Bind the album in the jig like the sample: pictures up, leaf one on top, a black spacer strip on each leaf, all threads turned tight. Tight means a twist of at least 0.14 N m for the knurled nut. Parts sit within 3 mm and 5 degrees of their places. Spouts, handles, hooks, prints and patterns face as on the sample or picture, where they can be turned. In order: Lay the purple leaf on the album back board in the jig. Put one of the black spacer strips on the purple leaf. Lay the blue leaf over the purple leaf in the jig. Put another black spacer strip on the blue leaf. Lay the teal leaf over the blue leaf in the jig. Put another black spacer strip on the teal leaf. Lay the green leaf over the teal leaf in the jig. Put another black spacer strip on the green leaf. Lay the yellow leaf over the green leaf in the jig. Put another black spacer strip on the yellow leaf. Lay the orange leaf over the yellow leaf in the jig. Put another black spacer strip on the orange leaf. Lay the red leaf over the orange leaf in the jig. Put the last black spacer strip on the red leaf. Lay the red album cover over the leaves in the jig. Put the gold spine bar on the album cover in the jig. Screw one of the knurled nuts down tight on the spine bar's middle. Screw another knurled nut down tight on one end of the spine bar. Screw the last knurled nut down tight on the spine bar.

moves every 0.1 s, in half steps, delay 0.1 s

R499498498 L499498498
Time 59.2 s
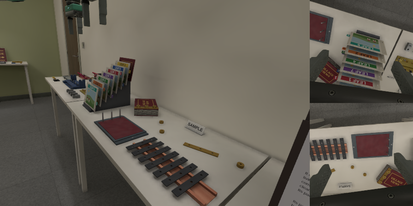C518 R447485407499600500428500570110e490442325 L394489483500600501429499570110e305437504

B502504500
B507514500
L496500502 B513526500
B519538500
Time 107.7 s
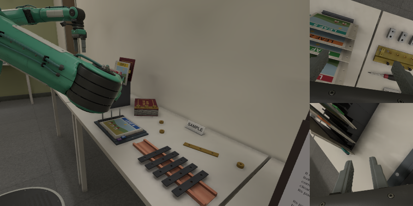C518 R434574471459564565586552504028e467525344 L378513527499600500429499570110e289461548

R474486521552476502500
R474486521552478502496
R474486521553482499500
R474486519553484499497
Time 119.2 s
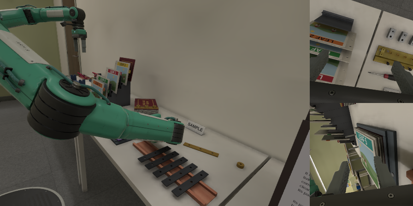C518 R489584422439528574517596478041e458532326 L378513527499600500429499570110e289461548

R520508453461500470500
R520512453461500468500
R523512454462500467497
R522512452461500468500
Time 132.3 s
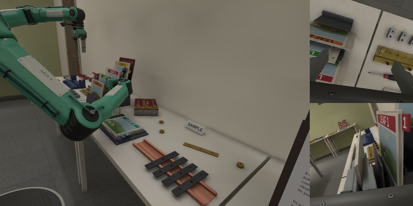C518 R432550500437500577576521562005e446559368 L378513527499600500429499570110e289461548

R567496413
R568498415
R566498416
R566498416
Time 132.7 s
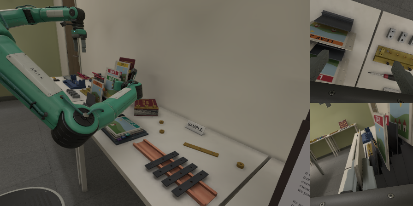C518 R447549482437500577576521562005e449556353 L378513527499600500429499570110e288461548

R568500415498500501500
R565502418494500505500
R549504439487500515500
R531510463480502523500
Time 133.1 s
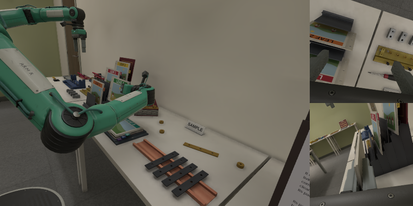C518 R462550464437500577575525561005e451551341 L378513527499600500429499570110e289461548

R521512479475502527500
R517512483473502528500
R517514483474502525500
R517514481475502527500
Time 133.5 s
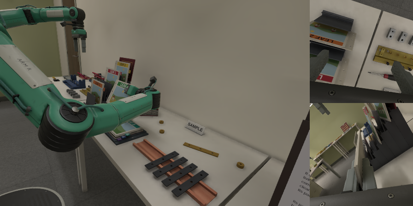C518 R467553459437502578568551553005e452547337 L378513527499600500429499570110e289461548

R515516480473502528500
R515518480473502528500
R514520478475502527500
R513522476474502525500
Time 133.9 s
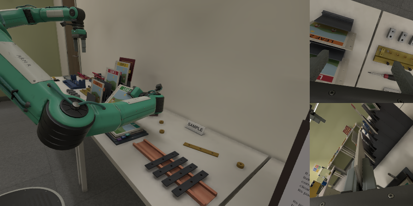C518 R471557455438504578555573540005e454544334 L378513527499600500429499570110e289461548

R512524474474502525500
R510526475475502527500
R510528473475502527500
R507530472475502527500
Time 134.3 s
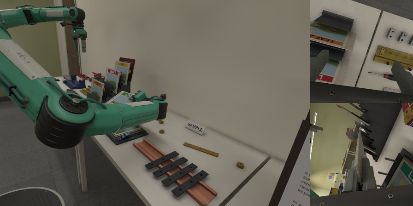C518 R474563449438506578539589524005e455541332 L378513527499600500429499570110e289461548

R503532470474502525500
R501534469474502525500
R503536468475502527500
R503536468475502527500
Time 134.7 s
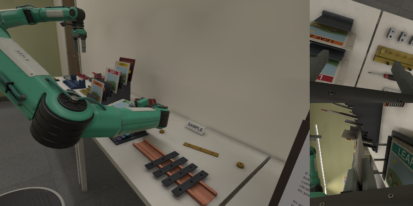C518 R475571443437509577520598505005e455540330 L378513527499600500429499570110e289461548

R501530475481502520500
R499522483488502512500
R496510491494500505500
hold
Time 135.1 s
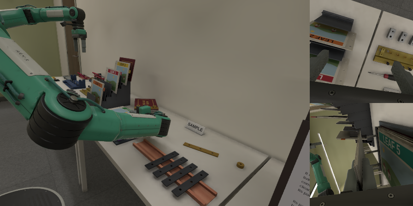C518 R476577438437510577506600493005e454539329 L378513527499600500429499570110e289461548

hold
R498498501500500500500
hold
R497504499
R497508499
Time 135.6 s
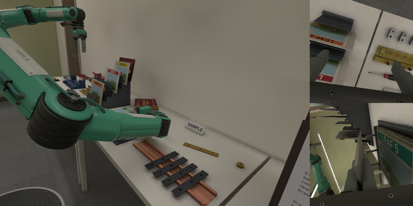C518 R476578438437510577506599492005e455539329 L378513527499600500429499570110e289461548

R496512502
R498514501
R497516499
R497516499
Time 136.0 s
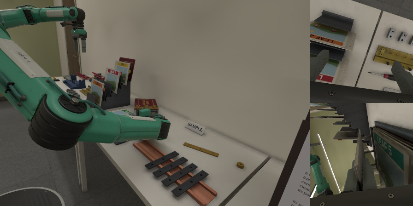C518 R476581438437510577506600492005e454541330 L378513527499600500429499570110e289461548

hold
hold
hold
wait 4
R496502502496500497500
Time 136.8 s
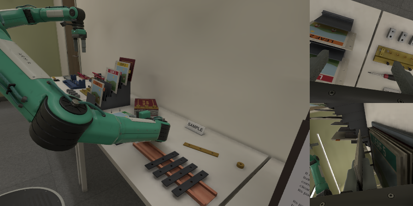C518 R476583438437510577506599492005e454542331 L378513527499600500429499570110e289461548

R496508502493500494500
R496510502492500493500
R496508502492500493500
hold
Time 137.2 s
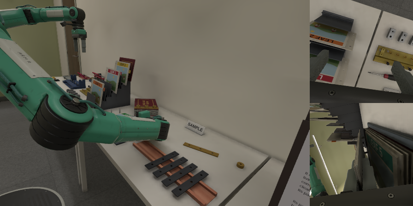C518 R476585439437515576509599488005e454541330 L378513527499600500429499570110e289461548

R496500502
hold
R496498502499500498500
hold
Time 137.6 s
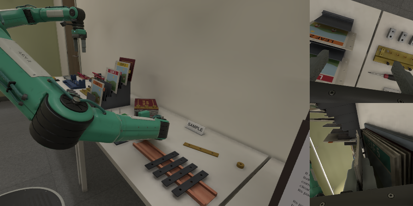C518 R476585439437518576511598486005e454540330 L378513527499600500429499570110e289461548

R496498502500500500531
hold
hold
hold
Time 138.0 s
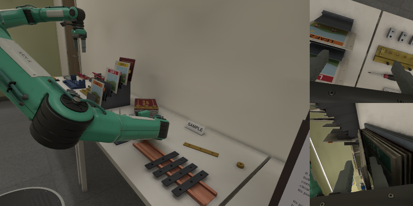C518 R475585439437518576511598486036e454540330 L378513527499600500429499570110e289461548

hold
hold
R510498484
R521498470
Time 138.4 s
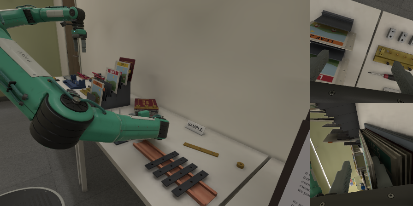C518 R476585439437518576511598486036e455540330 L378513527499600500429499570110e289461548

R531496459
R535496453
R535492453
R533488453496500497500
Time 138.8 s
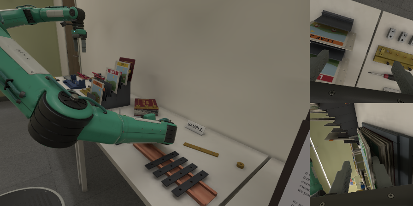C518 R483585429437518576511598486036e455538329 L378513527499600500429499570110e289461548

R533486449486500489500
R532488445475500479500
R529500444467500471500
R529510444463500469500
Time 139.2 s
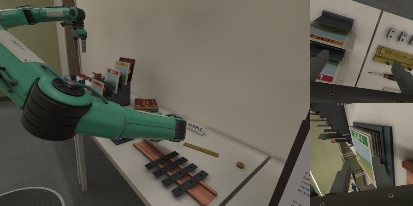C518 R491583418440534572522594473036e457531323 L378513527499600500429499570110e289461548

R531512443461500468500
R531514443461500468500
R531512443461498468500
R530512442461498468500
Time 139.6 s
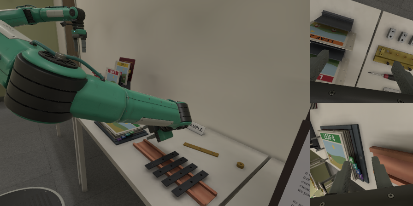C518 R498587406453567558542574448036e458519316 L378513527499600500429499570110e289461548

R533510443461500468500
R532508441461500468497
R534506440461500465500
R534506440461500465500
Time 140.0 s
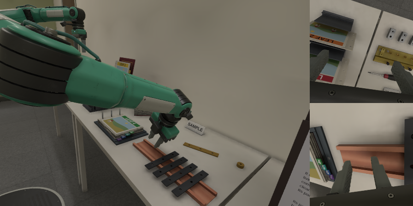C518 R506590393472590534557544431033e459511312 L378513527499600500429499570110e289461548

R532506441461500468500
R532504445464500471500
R523504456471500476500
R515500471480500485500
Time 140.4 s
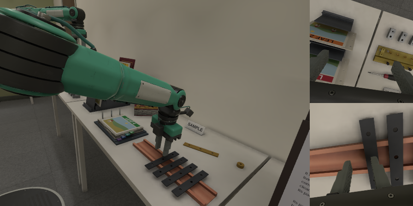C518 R513592381495600508564509423033e458506310 L378513527499600500429499570110e289461548

R507498486489500492500
hold
hold
hold
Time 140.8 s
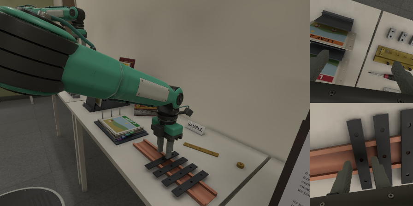C518 R515592378500600501564501423033e458506310 L378513527499600500429499570110e289461548

R497512499
R497526499
R496524500
R497516499
